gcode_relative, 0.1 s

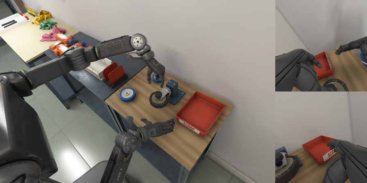R 519 -100 96, 63 56 -54, 70 -71 7, 81, tips 12 -31 89, 18 110 90, 3 111 91, -11 111 88, -26 105 69. L 598 -6 205, -23 -13 -96, -32 94 -5, 33, tips 13 -8 105, 13 -70 105, 5 -37 63, -8 -34 56, -18 -33 50. Base. Camera 295 -407 741, 30 59 -75, 79 -59 -15

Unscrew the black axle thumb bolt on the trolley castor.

T2 G91 G1 X2.3 Y-0.4 Z-3.8 A1.0 B-2.4 C-3.2 S33.5
